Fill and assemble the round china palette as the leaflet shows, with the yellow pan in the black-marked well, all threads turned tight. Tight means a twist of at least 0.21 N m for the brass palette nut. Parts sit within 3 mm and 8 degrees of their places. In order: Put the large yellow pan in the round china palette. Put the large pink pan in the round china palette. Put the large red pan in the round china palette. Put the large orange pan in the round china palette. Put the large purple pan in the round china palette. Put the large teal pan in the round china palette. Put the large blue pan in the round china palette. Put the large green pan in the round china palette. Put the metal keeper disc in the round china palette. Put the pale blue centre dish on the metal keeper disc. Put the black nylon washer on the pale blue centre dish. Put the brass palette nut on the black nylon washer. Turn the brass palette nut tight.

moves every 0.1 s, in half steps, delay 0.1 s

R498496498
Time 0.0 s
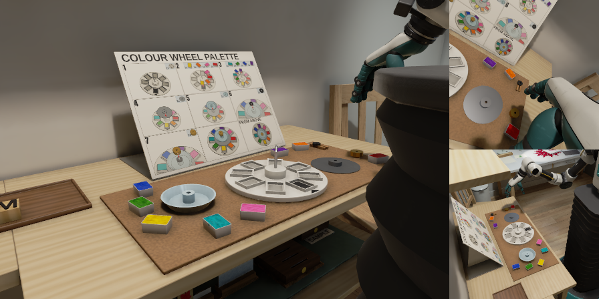C517 R582525417500600500453500588096t515488623i521606624m504606625r487607622l472604602e628517336

R498490498
R498476498e504478501
R498464500e503464496
R498460500e501460494
R499480496e501474494
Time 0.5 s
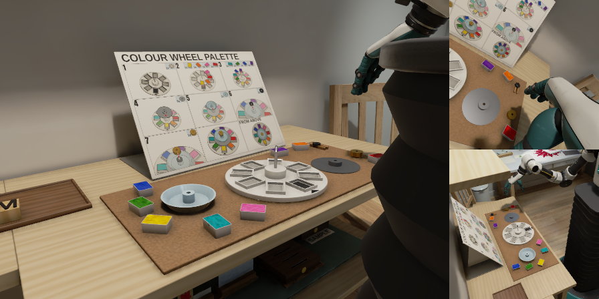C517 R582520417500600500453500588096t515488623i521606624m504606625r487607622l472604602e628513336

hold
hold
R498498500
hold
hold
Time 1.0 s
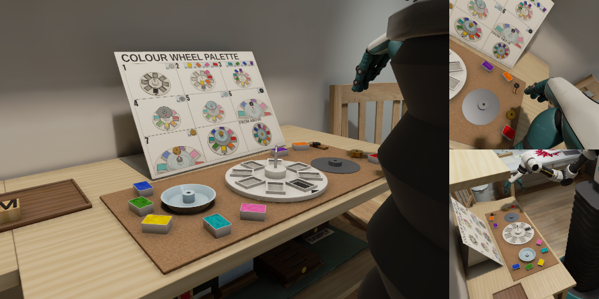C517 R582519417500600500453500588096t515488623i521606624m504606625r487607622l472604602e627510335

B499500503
B498501512
B496501525
B494502539
B491502552
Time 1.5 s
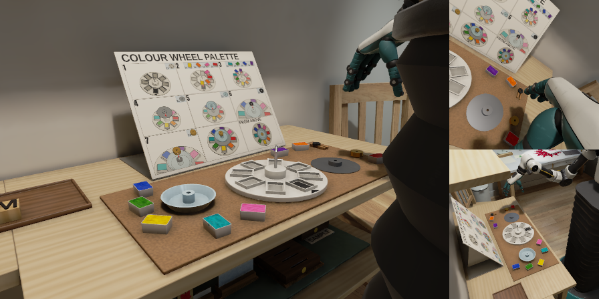C517 R573519416500600500447500585096t515488623i521606624m504606625r487607622l472604602e623510338

B489502562
B488503570
B487503575
B487503578
B487503578
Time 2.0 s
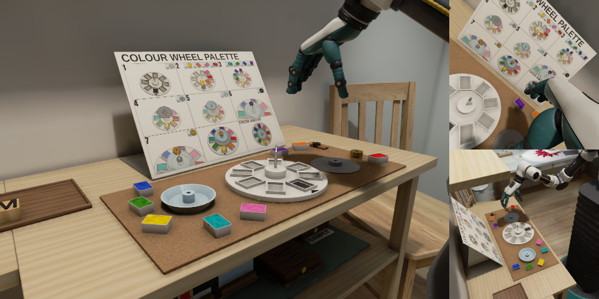C517 R539519408500600500428500569096t515488623i521606624m504606625r487607622l472604602e607510345

B487503577
B487503571
B489502563
B491502555
B493502543
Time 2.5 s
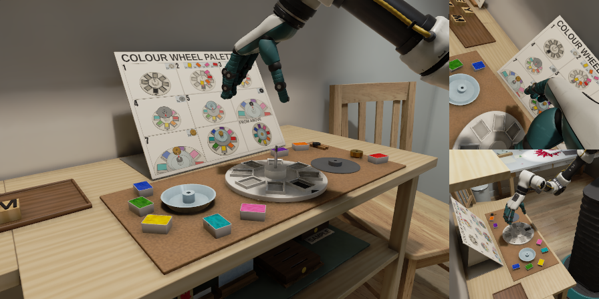C517 R511519393500600500414500551096t515488623i521606624m504606625r487607622l472604602e593510347

B495502530
B497501516
hold
hold
B500500500
